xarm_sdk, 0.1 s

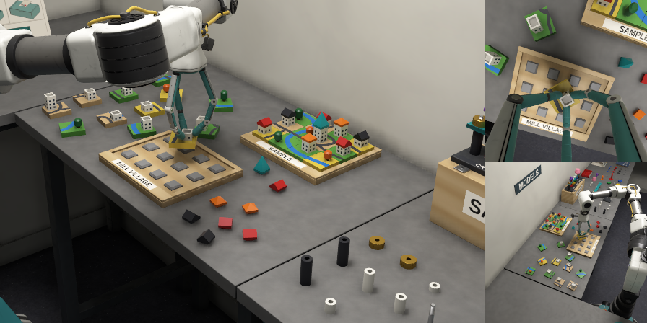R 460 -317 87, 0 0 -100, -21 -98 0, 21, tips 0 -16 199, 13 8 199, -16 10 200. Base. Camera -401 -1537 833, 56 67 -48, 77 -63 1
arm.set_servo_cartesian([459.6, -316.9, 87.0, -179.7, -0.1, -12.0])
arm.set_gripper_position(100)
arm.move_thumb(0.0, -15.5, 199.0)
arm.move_index(13.4, 8.0, 198.8)
arm.move_middle(-16.1, 10.2, 199.6)
base.move(0.0, 0.0, 0.0)

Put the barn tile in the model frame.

arm.set_servo_cartesian([475.7, -352.6, 82.6, -180.2, 0.1, 13.5])
arm.set_gripper_position(30)
arm.move_thumb(0.0, -8.2, 196.6)
arm.move_index(7.8, 4.0, 197.0)
arm.move_middle(-7.3, 2.9, 196.6)
base.move(0.0, 0.1, 0.0)
